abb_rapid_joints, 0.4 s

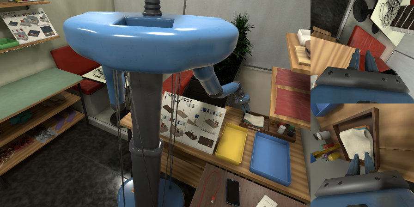R joints 41 35 49 -34 -73 -12, 450 -692 84, -21 -53 -82, 30 76 -57, 18. L joints 10 3 137 6 -102 -96, 502 265 299, 62 0 -79, 79 0 62, 20. Torso joints 834. Base. Camera -787 -118 915, 82 10 -56, 13 -99 2
T_ROB_R: MoveAbsJ [40.7,34.5,48.9,-34.2,-73.4,-12.5], vmax, fine, tool0;
T_ROB_R: g_MoveTo 18.1;
T_ROB_L: MoveAbsJ [9.9,2.7,136.7,6.3,-101.8,-96.4], vmax, fine, tool0;
T_ROB_L: g_MoveTo 20.2;
Set_torso [834.4];
Set_base [0.0,0.0,0.0];

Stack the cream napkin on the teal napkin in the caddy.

T_ROB_R: MoveAbsJ [41.0,31.7,66.8,-28.6,-84.2,-26.8], vmax, fine, tool0;
T_ROB_R: g_MoveTo 70.1;
T_ROB_L: MoveAbsJ [9.9,2.9,136.6,6.3,-101.9,-96.4], vmax, fine, tool0;
T_ROB_L: g_MoveTo 60.2;
Set_base [0.1,-0.2,0.0];
